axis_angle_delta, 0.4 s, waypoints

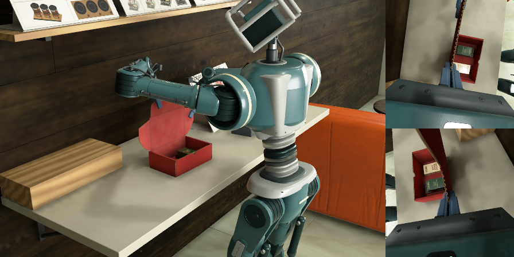R 531 -131 168, -1 64 -77, 100 3 1, 2. L 521 69 264, 11 -46 -88, -99 -2 -11, 2. Base. Camera -819 1331 830, 63 -69 -34, -74 -67 -1

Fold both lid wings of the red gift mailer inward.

right position: -0.1 0.1 0.1; rotation: 0.82 0.07 0.56 0.2; gripper: 0.0
left position: -2.5 0.1 -0.8; rotation: 0.02 -1.00 0.00 26.0; gripper: 0.0
base: 0.0 0.0 0.0
